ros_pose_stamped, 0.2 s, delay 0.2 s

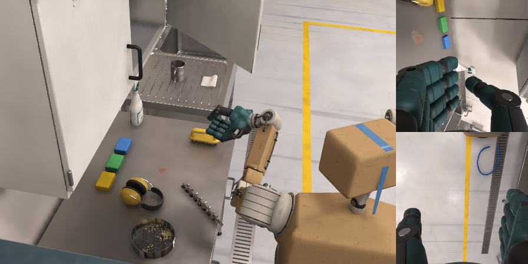R 662 -242 1108, 0 0 -100, 0 100 0, 156, tips 0 -96 181, 43 93 184, 14 93 184, -14 93 184, -43 93 184. L 675 461 1222, 29 87 -39, 4 39 92, 12, tips 0 20 180, 43 -18 183, 14 -18 183, -14 -18 183, -43 -18 183. Camera -839 295 2363, 78 12 -62, 18 -98 4
right_pose: {position: {x: 0.6618, y: -0.2421, z: 1.1077}, orientation: {x: 0.000, y: -1.000, z: 0.001, w: 0.001}}
right_gripper: {position: 0.1564}
right_thumb: {thumb_x: 0.0000, thumb_y: -0.0958, thumb_z: 0.1806}
right_index: {index_x: 0.0427, index_y: 0.0928, index_z: 0.1837}
right_middle: {middle_x: 0.0142, middle_y: 0.0928, middle_z: 0.1837}
right_ring: {ring_x: -0.0142, ring_y: 0.0928, ring_z: 0.1837}
right_little: {little_x: -0.0427, little_y: 0.0928, little_z: 0.1837}
left_pose: {position: {x: 0.6753, y: 0.4606, z: 1.2222}, orientation: {x: 0.098, y: 0.827, z: 0.542, w: 0.114}}
left_gripper: {position: 0.0121}
left_thumb: {thumb_x: 0.0000, thumb_y: 0.0202, thumb_z: 0.1798}
left_index: {index_x: 0.0427, index_y: -0.0177, index_z: 0.1832}
left_middle: {middle_x: 0.0142, middle_y: -0.0177, middle_z: 0.1832}
left_ring: {ring_x: -0.0142, ring_y: -0.0177, ring_z: 0.1832}
left_little: {little_x: -0.0427, little_y: -0.0177, little_z: 0.1832}

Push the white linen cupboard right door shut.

right_pose: {position: {x: 0.6620, y: -0.2426, z: 1.1076}, orientation: {x: 0.000, y: -1.000, z: 0.001, w: 0.001}}
left_pose: {position: {x: 0.7272, y: 0.4080, z: 1.2879}, orientation: {x: 0.125, y: 0.758, z: 0.624, w: 0.142}}
left_gripper: {position: 0.0142}
left_thumb: {thumb_x: 0.0000, thumb_y: 0.0217, thumb_z: 0.1802}
left_index: {index_x: 0.0427, index_y: -0.0182, index_z: 0.1830}
left_middle: {middle_x: 0.0142, middle_y: -0.0182, middle_z: 0.1830}
left_ring: {ring_x: -0.0142, ring_y: -0.0182, ring_z: 0.1830}
left_little: {little_x: -0.0427, little_y: -0.0182, little_z: 0.1830}
